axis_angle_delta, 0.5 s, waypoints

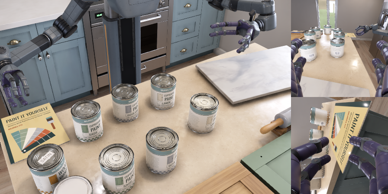R 335 -736 954, 94 3 -34, -32 -28 -91, 42, tips 22 -31 176, 22 30 176, -22 30 176, -22 -30 176. L 619 147 1125, -2 -100 -7, -100 2 3, 151, tips 22 88 176, 22 -88 176, -22 -88 176, -22 88 176. Camera 1415 -780 1690, -67 42 -61, 53 85 0

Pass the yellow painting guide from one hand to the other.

right position: -0.8 0.0 -4.4; rotation: 0.74 -0.63 -0.25 18.7; gripper: 4.2; thumb: 0.0 0.0 0.1; index: 0.0 0.0 0.0; middle: 0.0 0.0 0.0; ring: 0.0 0.0 0.0
left position: 0.0 0.0 0.0
